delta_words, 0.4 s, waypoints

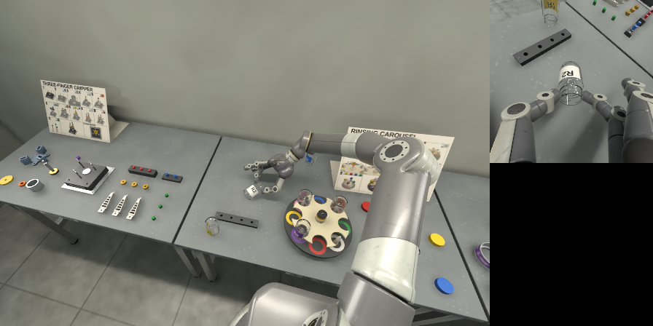R 75 787 571, -65 73 -22, -48 -17 86, 36, tips 0 -31 175, 30 98 175, 0 28 178, -30 96 176. Base. Camera 855, 0 75 66, 100 0 0

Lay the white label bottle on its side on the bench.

R right 21 down 31 away 6 tipnear 2 tipleft 2 close 15t500507498i500500500m500490497r500499500 B500500500
